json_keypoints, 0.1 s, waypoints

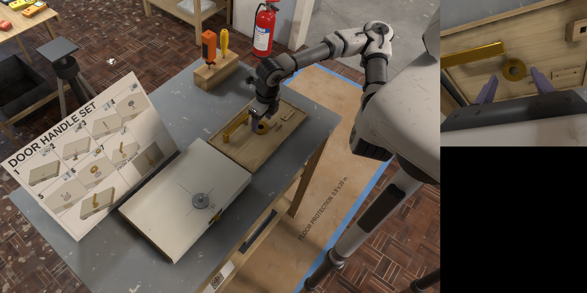R 572 60 49, 0 0 -100, 16 -99 0, 70. Base. Camera 92 652 926, 45 -38 -81, -64 -77 0
{"arm": {"points": [571.5, 60.1, 169.1, 564.8, 104.4, 49.1, 579.3, 15.8, 49.1]}, "base": [0.0, 0.0, 0.000]}

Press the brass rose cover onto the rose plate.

{"arm": {"points": [572.4, 59.0, 147.8, 565.7, 101.7, 27.9, 580.6, 17.1, 27.7]}, "base": [-0.1, 0.0, 0.000]}
